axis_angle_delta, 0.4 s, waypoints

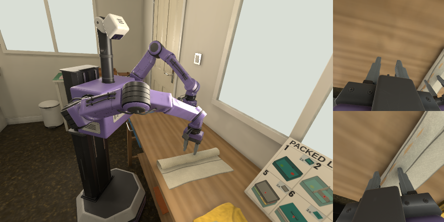R 540 -33 834, 0 0 -100, 98 -21 0, 46. L 483 205 912, 0 0 -100, 61 -79 0, 38. Base. Camera 530 -695 1357, -19 88 -43, 97 25 9

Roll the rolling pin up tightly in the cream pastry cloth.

right position: 4.6 -5.9 -0.2; rotation: -0.46 0.89 -0.04 0.1; gripper: 4.6
left position: 0.0 0.0 0.0; rotation: 0.96 0.08 -0.27 0.1
base: 0.0 0.0 0.0
